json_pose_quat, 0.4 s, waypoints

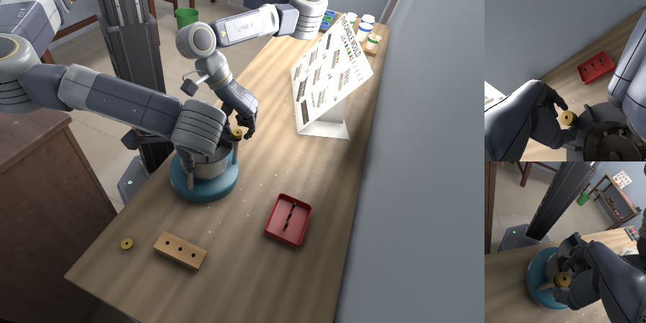R 480 -71 169, 0 0 -100, -94 34 0, 19, tips 15 23 125, 16 70 125, 6 43 74, -10 40 66, -22 39 60. L 460 77 170, 0 0 -100, -77 -64 0, 19, tips 15 -23 124, 15 -71 125, 7 -43 74, -10 -40 66, -21 -39 60. Base. Camera 847 -221 649, -48 41 -77, 55 83 10
{"right": {"position": [0.480, -0.071, 0.169], "rotation": [0.000, -0.574, 0.819, 0.000], "gripper": 0.019, "thumb": [0.015, 0.023, 0.125], "index": [0.016, 0.070, 0.125], "middle": [0.006, 0.043, 0.074], "ring": [-0.010, 0.040, 0.066], "little": [-0.022, 0.039, 0.060]}, "left": {"position": [0.460, 0.077, 0.170], "rotation": [0.000, -0.907, 0.422, 0.001], "gripper": 0.019, "thumb": [0.015, -0.023, 0.124], "index": [0.015, -0.071, 0.125], "middle": [0.007, -0.043, 0.074], "ring": [-0.010, -0.040, 0.066], "little": [-0.021, -0.039, 0.060]}, "base": [0.000, 0.000, 0.000]}

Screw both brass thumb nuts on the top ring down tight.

{"right": {"gripper": 0.011, "thumb": [0.015, 0.029, 0.125], "index": [0.016, 0.065, 0.125], "ring": [-0.010, 0.040, 0.065], "little": [-0.021, 0.039, 0.059]}, "left": {"position": [0.459, 0.077, 0.170], "gripper": 0.011, "thumb": [0.015, -0.027, 0.124], "index": [0.015, -0.063, 0.126], "middle": [0.007, -0.043, 0.073]}}
